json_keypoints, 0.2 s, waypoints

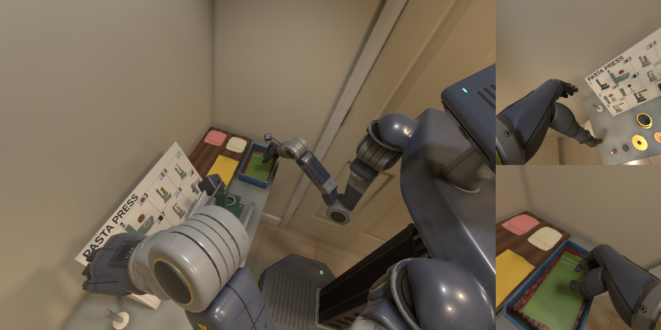R 411 -363 850, 38 8 -92, 11 -99 -4, 9, tips 15 29 124, 15 64 126, 6 43 74, -10 40 66, -21 39 59. L 537 293 1187, 0 0 -100, -100 0 0, 96, tips 15 12 123, 21 -106 124, 4 -106 125, -13 -107 122, -28 -104 102. Base. Camera 387 378 1603, 8 -66 -74, -96 -26 12
{"right": {"points": [365.9, -371.9, 960.8, 409.7, -348.0, 850.7, 412.9, -377.2, 849.6], "thumb": [14.9, 29.2, 124.2], "index": [15.5, 63.9, 125.7], "middle": [6.5, 43.5, 74.2], "ring": [-9.5, 40.3, 65.6], "little": [-21.3, 38.7, 59.1]}, "left": {"points": [536.6, 292.6, 1306.7, 479.1, 293.0, 1186.4, 595.1, 293.0, 1186.9], "thumb": [15.1, 12.0, 123.1], "index": [21.1, -105.7, 124.2], "middle": [4.0, -106.2, 125.3], "ring": [-12.5, -106.9, 121.5], "little": [-28.1, -104.4, 102.2]}, "base": [0.0, 0.0, 0.000]}

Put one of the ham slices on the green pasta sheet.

{"right": {"points": [370.9, -373.0, 977.6, 417.5, -349.5, 868.5, 420.8, -379.0, 867.6], "thumb": [15.0, 29.5, 124.6], "index": [15.4, 64.1, 125.8], "middle": [6.5, 43.4, 74.3], "ring": [-9.6, 40.4, 65.7], "little": [-21.1, 38.7, 59.1]}, "left": {"points": [536.7, 292.5, 1306.4, 479.1, 292.8, 1186.2, 595.1, 292.8, 1186.6]}}
